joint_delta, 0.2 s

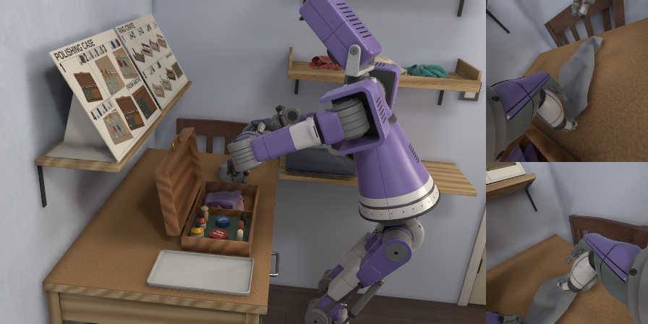R joints 23 29 7 111 42 -54 51, 534 -261 130, 40 65 -65, 85 -52 0, 24, tips 15 20 124, 15 74 125, 6 43 75, -10 40 66. L joints 86 17 -98 94 28 -59 69, 486 -79 25, 2 -1 -100, -89 45 -2, 28, tips 15 -17 124, 15 -77 126, 6 -43 75, -10 -40 66. Torso joints 463. Base. Camera -147 1474 826, 34 -85 -39, -92 -39 5

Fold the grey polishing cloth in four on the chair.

R500500500500500500500499t500500500i500500500m500500500r500500500 L496498499492497505499501t500500500i500501500r500500500 B500500500
